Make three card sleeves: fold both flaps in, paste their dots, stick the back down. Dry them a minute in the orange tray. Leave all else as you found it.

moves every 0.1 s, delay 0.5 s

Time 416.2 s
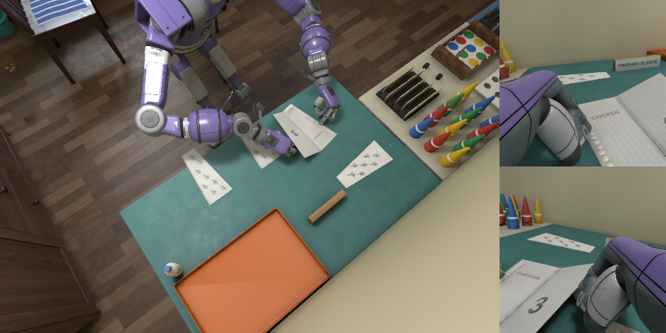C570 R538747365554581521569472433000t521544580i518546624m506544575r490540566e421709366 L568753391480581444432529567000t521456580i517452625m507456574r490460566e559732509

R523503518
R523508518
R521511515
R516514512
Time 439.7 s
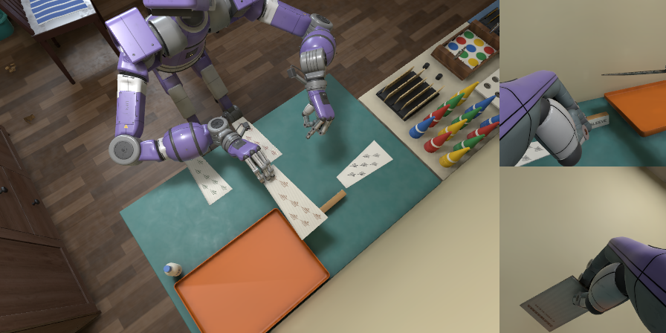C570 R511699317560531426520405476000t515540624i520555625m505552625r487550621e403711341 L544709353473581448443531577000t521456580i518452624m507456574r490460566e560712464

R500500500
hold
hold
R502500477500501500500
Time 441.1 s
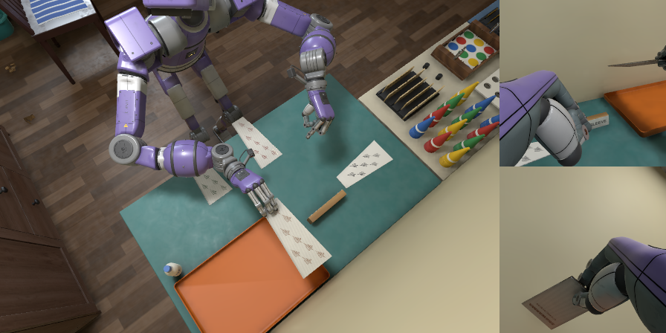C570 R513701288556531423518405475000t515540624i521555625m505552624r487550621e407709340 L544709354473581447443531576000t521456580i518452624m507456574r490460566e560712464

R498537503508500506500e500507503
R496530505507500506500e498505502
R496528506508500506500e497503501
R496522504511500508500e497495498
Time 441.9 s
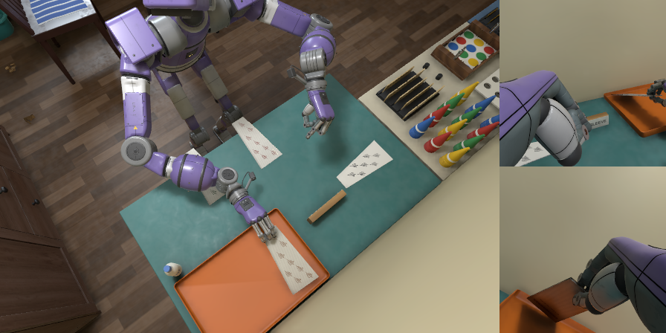C570 R513735280548555432532416455000t515539624i521554625m505552624r487550621e410716342 L544709354473581447443531576000t521456580i518452624m507456574r490460566e560712464

R500501500501500501500t500518493
hold
hold
R500504501507500504500t500513496i500495498m501494497
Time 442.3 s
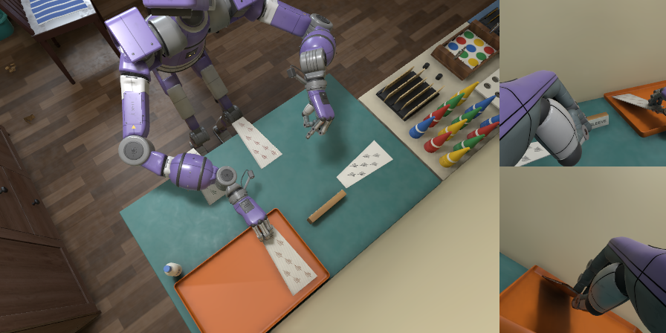C570 R512741282542568440539427444003t514536625i520554624m503554625r488551621e410712341 L544709354473581447443531576000t521456580i518452624m507456574r490460566e560712464

R499507502512500508500t500504499i500498499m500498499
R498508503514500510500t500501500i500501500m500500501
R498508503514500510500t500502499i500501500m500501500r500501500
R499505501513500509500t500500499i500502500r500503500
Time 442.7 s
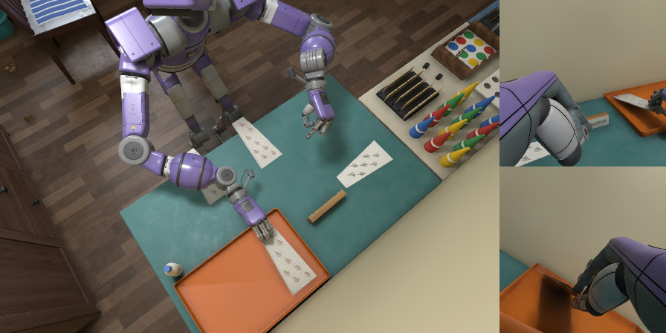C570 R512741282542568440540427444002t514536625i521553624m504554625r488552621e410712341 L544709354473581447443531576000t521456580i518452624m507456574r490460566e560712464

R500505500513500508500t500498499i500503500m500503499r500504500
R500505499514500509500t500493500i500510501m500509501r500511500e513480495
R501505498514500510500t500491500i500512501m500511501r500512500
R502504497513500509500t500493500r500512500
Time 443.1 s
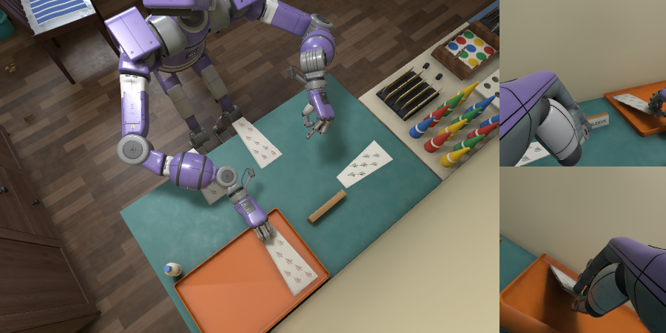C570 R511745283534580451546440434006t514534625i521554624m504556625r488552621e411707339 L544709354473581447443531576000t521456580i518452624m507456574r490460566e560712464

R502503498512500508500
R501501499509500506500
R500497501505500504500
R499490502501500501500
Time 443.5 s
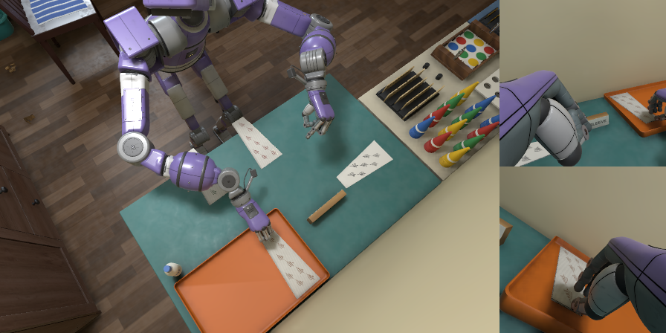C570 R511747284523592467553460425015t515531624i521560625m504561625r488559621e415699337 L544709354473581447443531576000t521456580i518452624m507456574r490460566e560712464

R499482502496500497500
R498482502487500491500
R497484502479500485500
R498485502475500482500e474522503
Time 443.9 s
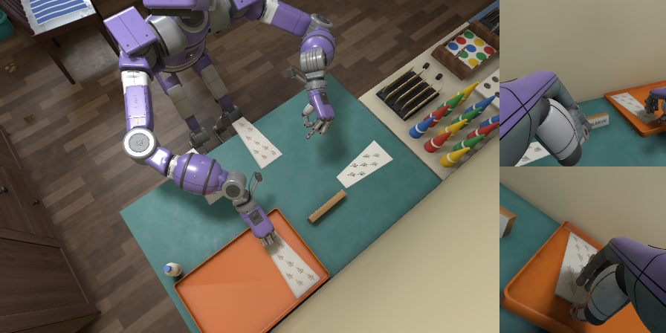C570 R511749284513597482556477420027t515525624i521567625m504567625r488568621e420696337 L544709354473581447443531576000t521456580i518452624m507456574r490460566e560712464

R499483502474500481500e480525505
R501472502474500481500
R501461501475499481500
R501455501474500482500
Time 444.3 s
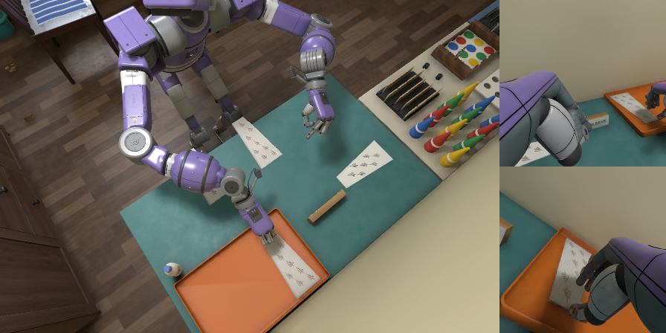C570 R510742284520593470554464424027t515525624i521568625m504568625r488569621e413698337 L544709354473581447443531576000t521456580i518452624m507456574r490460566e560712464

R500458506475500483500e498513505
R499466520483499488500e496506503
R496473535492499493500e490501501
R493485546498499498500e488500501
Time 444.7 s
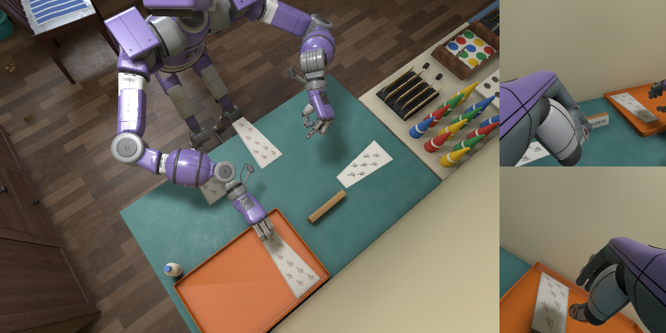C570 R511731283542568440539427444027t515525624i521568625m504568625r488569621e407707339 L544709354473581447443531576000t521456580i518452624m507456574r490460566e560712464

R492494551502499501500e489501501
R492498552504499503500e492503502
R492500553504499504500e496504502
R491499554504499503500e500504502
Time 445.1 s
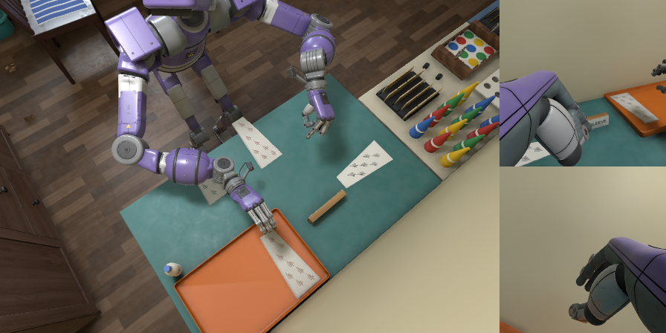C570 R511714288553539425523408468027t515525624i521568625m504568625r488569621e404710340 L544709354473581447443531576000t521456580i518452624m507456574r490460566e560712464

R492500550504499503500e504505501
R495501531
hold
hold
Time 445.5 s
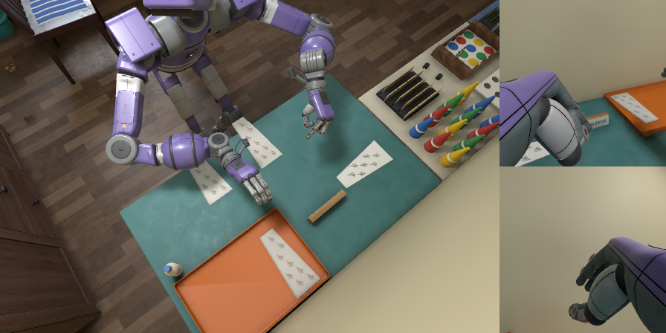C570 R508710310554542427525409466027t515525624i521568625m504568625r488569621e401711341 L544709354473581447443531576000t521456580i518452624m507456574r490460566e560712464

hold
hold
hold
R501499501
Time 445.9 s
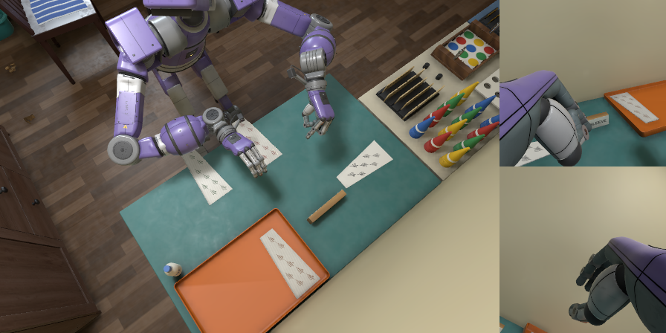C570 R505710326553547429528412463027t515525624i521568625m504568625r488569621e402712341 L544709354473581447443531576000t521456580i518452624m507456574r490460566e560712464

hold
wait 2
B497501500
B490503500
R500500501 B479507500
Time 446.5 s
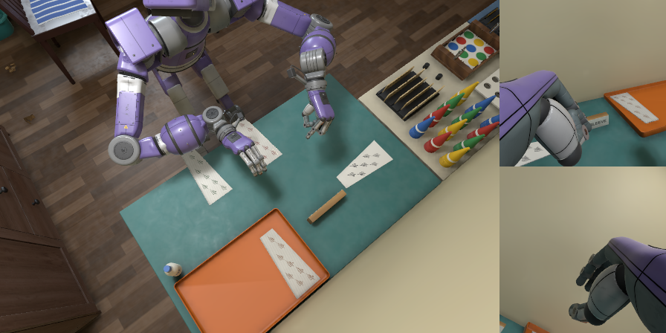C570 R505710326553547429528412463027t515525624i521568625m504568625r488569621e402712341 L544709354473581447443531576000t521456580i518452624m507456574r490460566e560712464

B467511500
B457514500
B449517500
B443519499
B438520499
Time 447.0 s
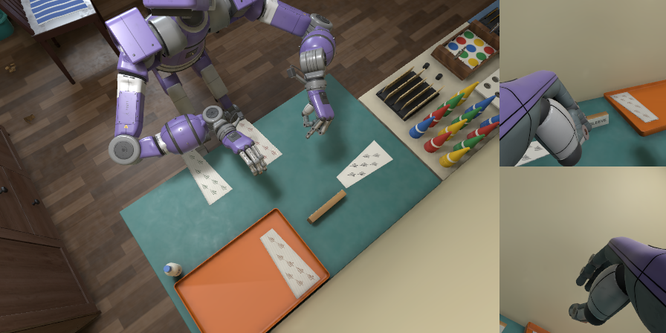C570 R505711328553547429528412462027t515525624i521568625m504568625r488569621e401712345 L544710356473581448443531577000t521456580i518452624m507456574r490460566e559712468

B435521500
B436521500
B438520500
B441519499
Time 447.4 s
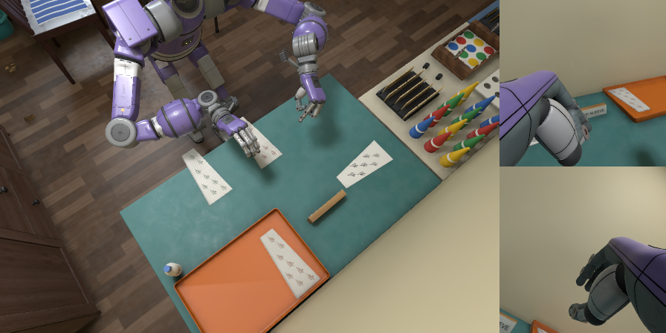C570 R498711347553547429528412463027t515525624i521568625m504568625r488569621e394713366 L537709375473581447443531577000t521456580i518452624m507456574r490460566e552712488

B447517500
B455515500
B465512500
B475508500
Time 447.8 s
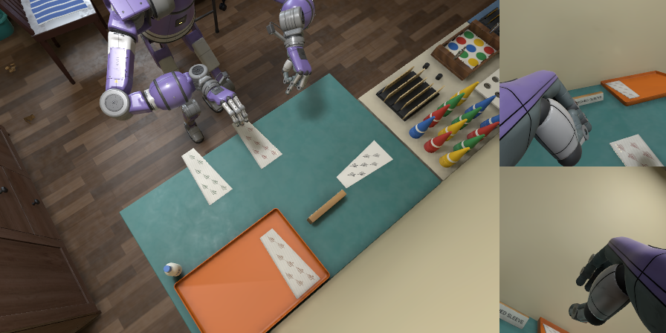C570 R489710374553547429528412463027t515525624i521568625m504568625r488569621e385713393 L528709401473581447444531577000t521456580i518452624m507456574r490460566e543712515

B488504500
hold
hold
hold
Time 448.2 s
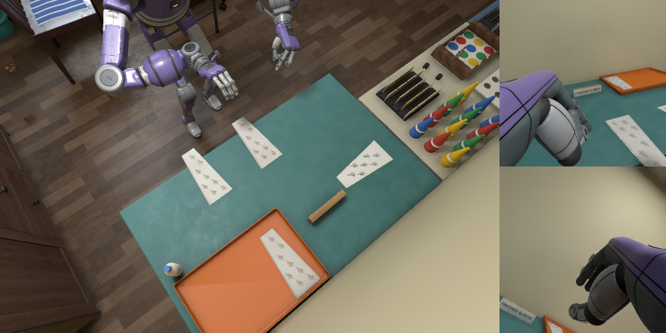C570 R482710396553547429528411463027t515525624i521568625m504568625r488569621e378713412 L521709423473581447444531576000t521456580i518452624m507456574r490460566e537712534

hold
hold
hold
hold
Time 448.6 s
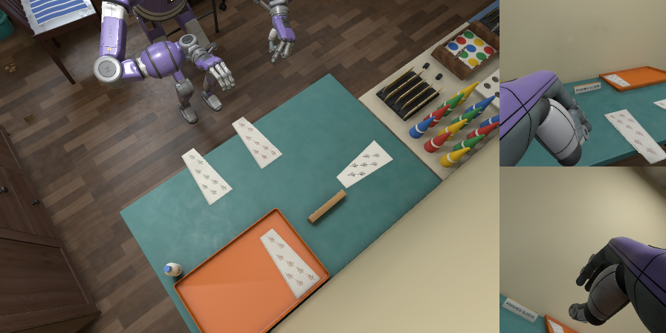C570 R480710400553547429528412463027t515525624i521568625m504568625r488569621e377713415 L520709427473581447444531577000t521456580i518452624m507456574r490460566e536712537

R499523501t500502500i500499500m500499500r500499501
R498546502e496520509
R498557503e497523511
R498557503e498522511
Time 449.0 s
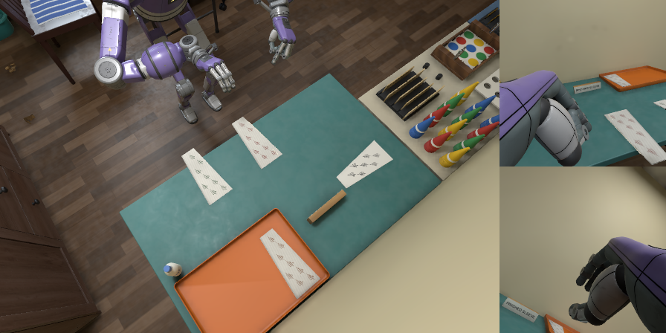C570 R481710400553547429528412463027t515525624i521568625m504568625r488569621e377713415 L520709427473581447444531577000t521456580i518452624m507456574r490460566e536712537

R498557503500499500500e499522512
R499555502e501521512
R502552498e506519511
R505546493e510515509
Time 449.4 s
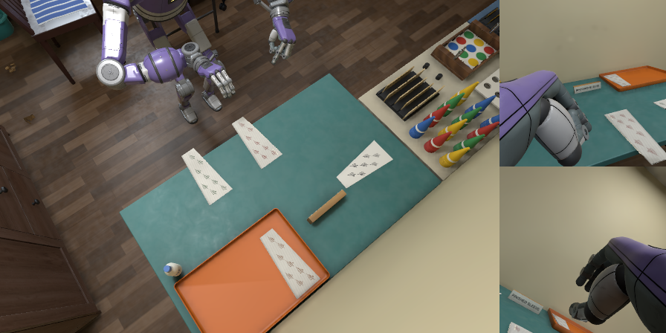C570 R480725401553547429528412463025t515527624i521567625m504567625r488568622e376719418 L520709427473581447444531577000t521456580i518452624m507456574r490460566e536712537

R511527485
R516510479
R517500477
R514499481
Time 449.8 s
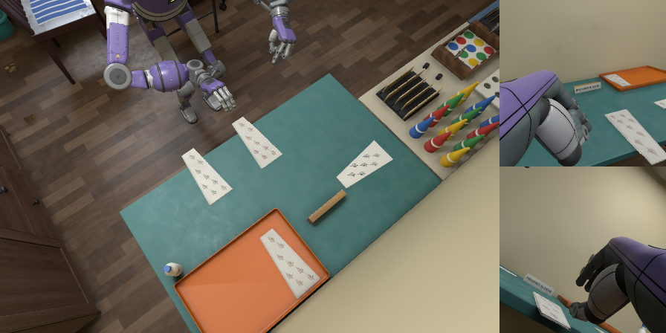C570 R480749401554546429528411463024t515527624i521567625m504567625r488568622e377728423 L520709427473581447444531577000t521456580i518452624m507456574r490460566e536712537

R509499489
R503500497
hold
hold
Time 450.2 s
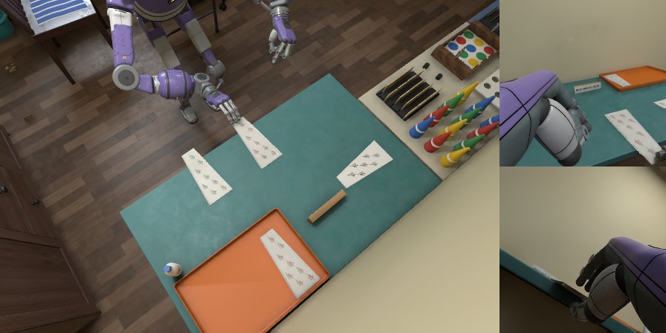C570 R486756393554546429528411463024t515527624i521567625m504567625r488568622e383730424 L520709427473581447444531577000t521456580i518452624m507456574r490460566e536712537

hold
hold
R499500499
hold
hold
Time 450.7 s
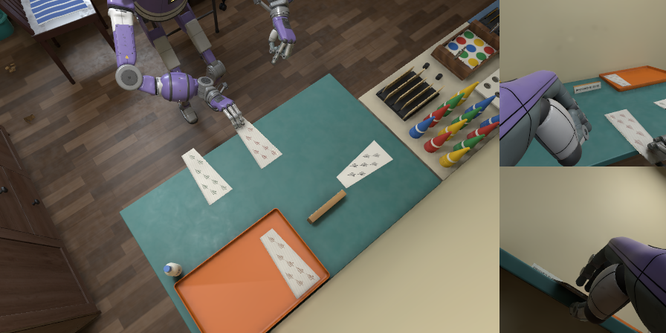C570 R488756391554547430528412463024t515527624i521567625m504567625r488568622e385730424 L520709427473581447444531577000t521456580i518452624m507456574r490460566e536712537

hold
Rt500505500i500496500m500495500r500494500
hold
Ri500496500m500495500r500494499
Rt500504500i500496500m500495500r500494499
Rt500504500i500496500m500495500r500494500
Rt500504500i500496500m500495500
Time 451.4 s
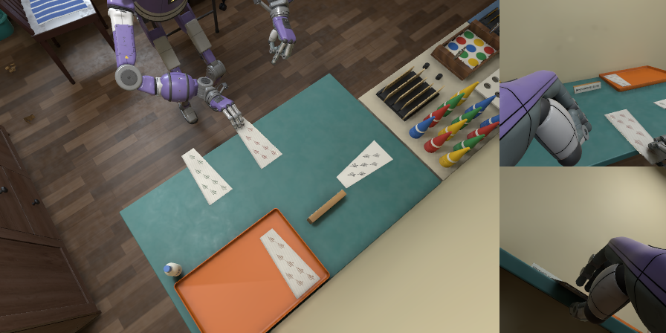C570 R488756390554547430528412463024t515527624i521567625m504566625r488568622e384730424 L520709427473581447444531577000t521456580i518452624m507456574r490460566e536712537

Rt500505500i500496500m500494500r500495500
Rt500505500i500496500m500499500r500495500
Rt500500499i500495500r500495500
Rt500499500i500495500r499500500
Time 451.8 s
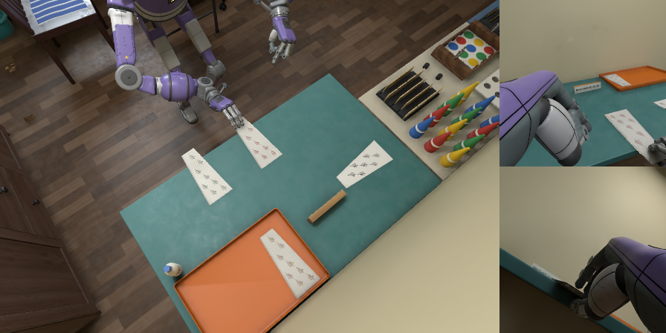C570 R488756390554547430528412463013t515533624i521561625m504560626r488559621e384730424 L520709427473581447444531577000t521456580i518452624m507456574r490460566e536712537

Rt501507498i500497499m500495498r500498499
Rt501516496i500495498m500494498r500497499
Rt502521493i499493496m500493497
Rt501518494i499491496m501493497r501496498
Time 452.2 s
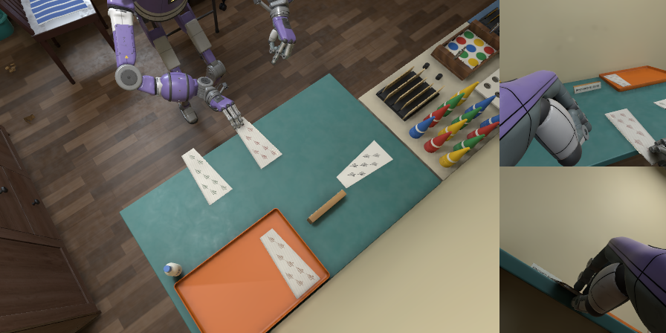C570 R488755390554546429528411463005t515537625i521557626m504557626r488554622e384730424 L520709427473581447444531577000t521456580i518452624m507456574r490460566e536712537

R500495500t501516494m501492497r501496498
R500485500e498491494
R501473500r500497499
R500464500499500499500
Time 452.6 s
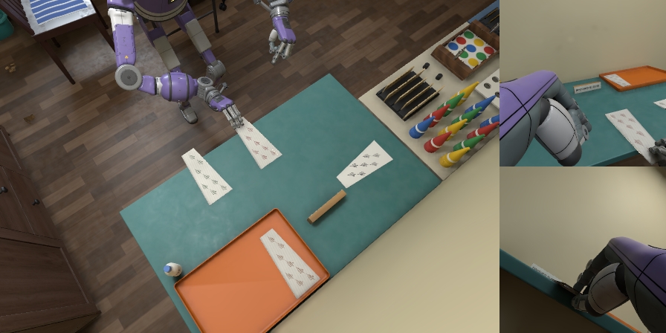C570 R488755390554546429528411463003t515538624i521556626m504557626r487553622e384730424 L520709427473581447444531577000t521456580i518452624m507456574r490460566e536712537

R500457500498500498500
R500453500497500497500e496483490
R500452500496500497500e498481490
R500452500496500497500t500512495i499489496r501498499e498483491
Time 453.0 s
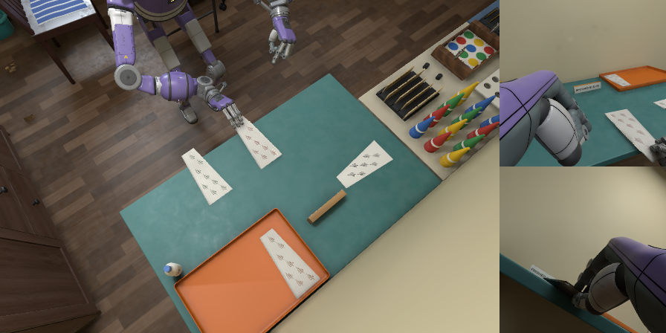C570 R487751390554546429528411463001t515540624i521556625m504556626r488552622e383727422 L520709427473581447444531577000t521456580i518452624m507456574r490460566e536712537

R500451500496500497500e499484493
R500451500496500497500e500484493
R500451500496500497500e501483493
R500452500496500497500e502483493
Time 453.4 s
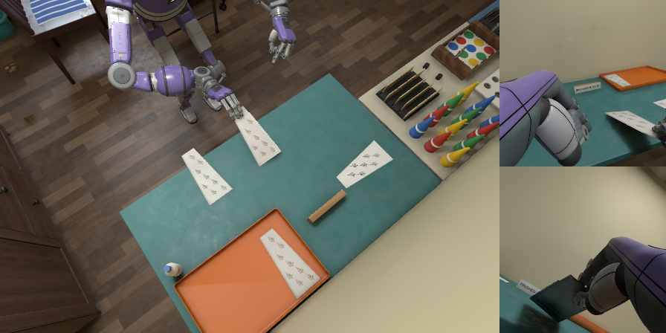C570 R488733390555542428525409466000t516542623i521556625m504554626r487551621e382720418 L520709427473581447444531577000t521456580i518452624m507456574r490460566e536712537

R500461500496500497500e502486495
R500481500
R500495500
hold
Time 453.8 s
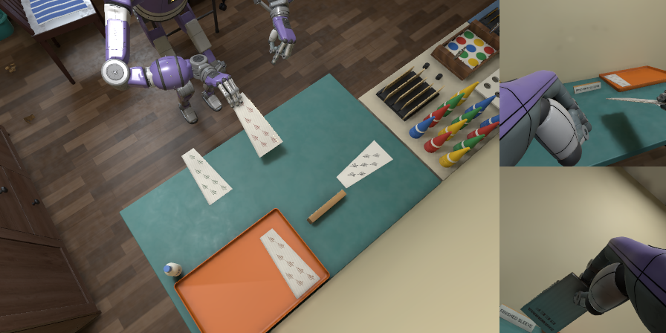C570 R488713390556536426521407472000t516542623i520556625m504554625r488551621e381713415 L520709427473581447444531577000t521456580i518452624m507456574r490460566e536712537

Rt499511496i500489495m500495497r500499500
B502499500
B509495500
B518489500
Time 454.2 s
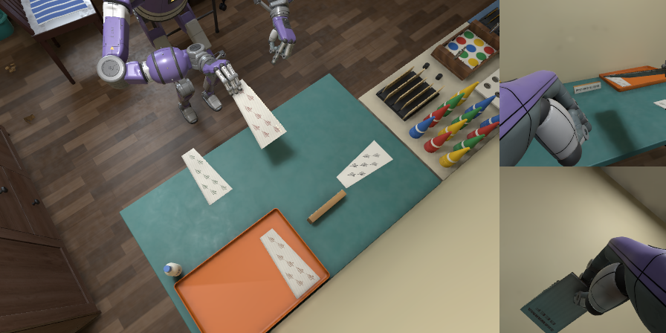C570 R488699390557531424519405476000t516542623i520556625m504554625r488551621e382710414 L520709427473581447444531577000t521456580i518452624m507456574r490460566e536712537

B527483500
B535477500
B543472500
B549469499
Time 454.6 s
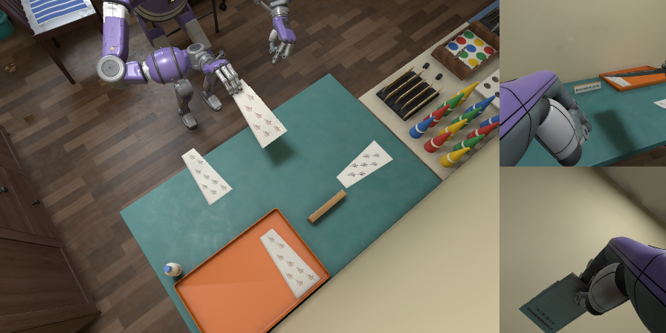C570 R488699390557531424519405476000t515541623i521556625m504554625r488551622e382710413 L520709427473581447444531577000t521456580i518452624m507456574r490460566e536712536

Rr500497499 B554466499
B557464500
B558463500
B557464500
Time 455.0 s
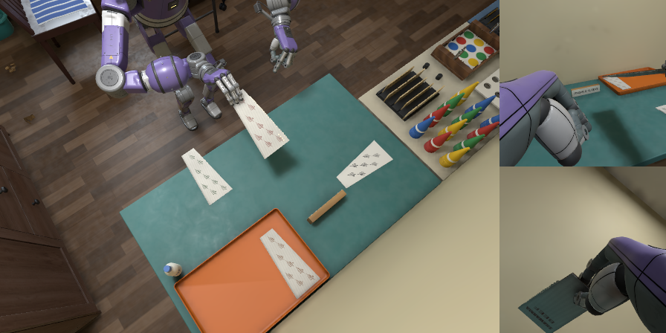C570 R489699376557531424519405476000t515541623i521556625m504554625r488551622e383710396 L521709413473580447444531576000t521456580i518452624m507456574r490460566e537712520

B556465499
B553466500
B549469500
B545472500
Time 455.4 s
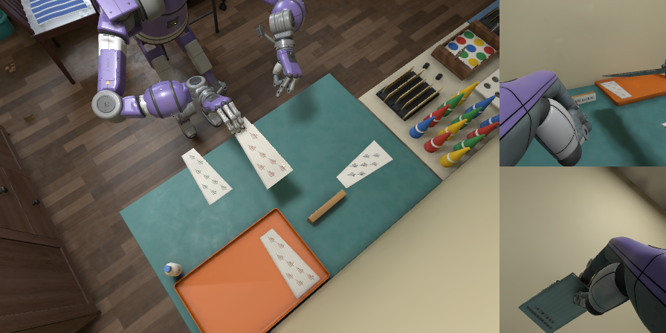C570 R491700348557531424519405476000t515541623i521556625m504553625r488550622e385710368 L523709385473581448444531577000t521456580i518452624m507456574r490460566e539712491

B537477499
Rt498511496 B528482500
B519488500
B509494500
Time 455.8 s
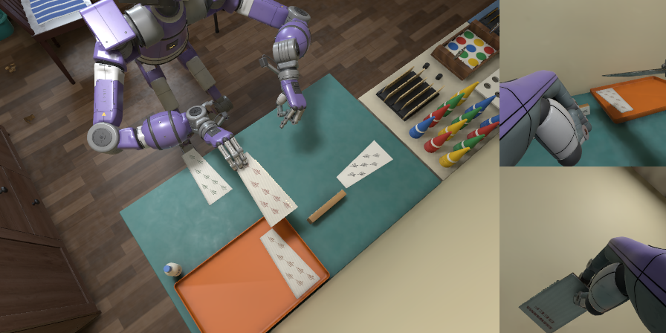C570 R492700320557531424519405476000t515541623i521556625m504553625r488550622e387710341 L524709357473581448444531577000t521456580i518452624m507456574r490460566e541712464

hold
hold
hold
hold
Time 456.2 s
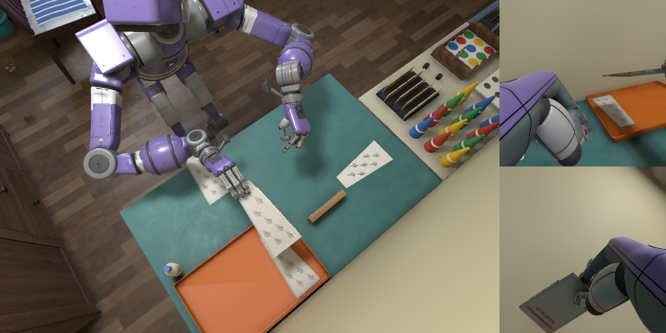C570 R494700303557531424519405475000t515541623i521556625m504553625r488550622e388710326 L526709340473581448444531577000t521456580i518452624m507456574r490460566e542712449

hold
hold
R500500497
R499500480500501500500
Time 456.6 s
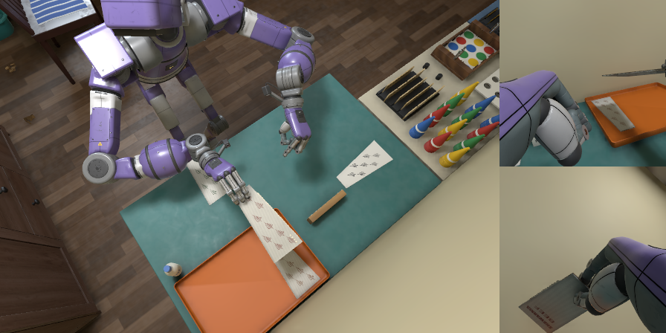C570 R493699302557531424518405476000t515541623i521556625m504553625r488550622e387710326 L526709339473581447444531577000t521456580i518452624m507456574r490460566e542712449

R498500461500502500500
R497500451500502500500e494492498
R497500450500502500500t498510497r501497498e497491497
R497501450500502500500e500493498
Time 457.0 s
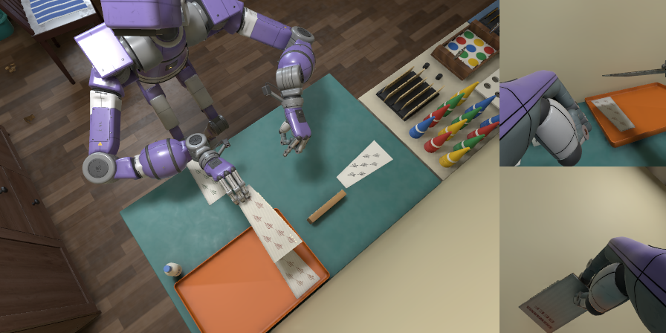C570 R493699302557531424518405476000t515541623i521556625m504553625r488550622e387710326 L526709339473581448444531577000t521456580i518452624m507456574r490460566e542712449

R498505453501502500500e504497499
R499514458502502501500t498511496r500499499e506500500
R500527467504501503500e507504501
R501538479506500504500e506508502
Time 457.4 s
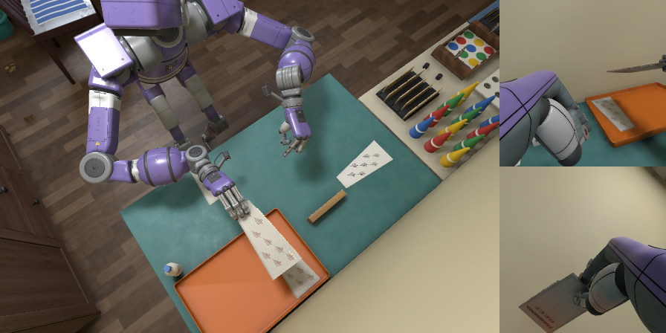C570 R493700285555531423518405475000t515541623i521556625m504553625r488550622e386707325 L526709338473581448444531577000t521456580i518452624m507456574r490460566e542712448

R501544490508500505500e505511503
R501545496508500505500e505512504
R501543498507501505500e505510504
R499537502507500505500
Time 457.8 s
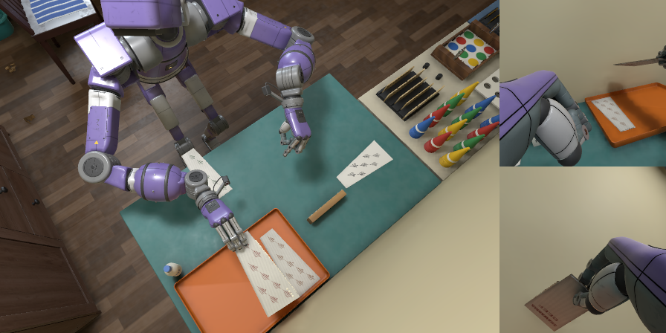C570 R492704266553533422518406473000t515540624i521555625m504553625r488550621e388707325 L526709338473581448444531577000t521456580i518452624m507456574r490460566e542712449

R498529504507500505500
R496525505507500505500
R497523506507500505500
R497520504511500508500
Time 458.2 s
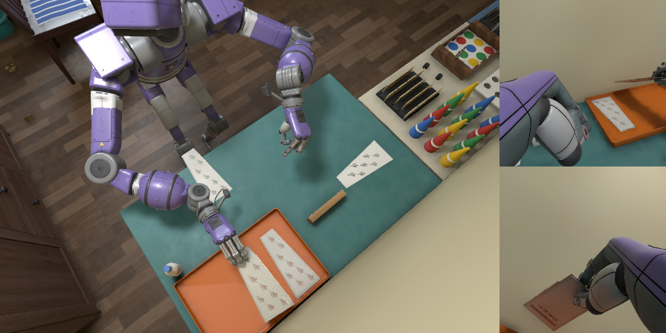C570 R492722262550545426525410463000t515540624i521555625m504553625r488550621e390712326 L526709338473581447444531577000t521456580i518452624m507456574r490460566e542712449

R498515503514500510500t499513495i500491497m500497499r500499500e499486495
R499508502510500507500e500487495
R499505501505500503500i500493497
hold
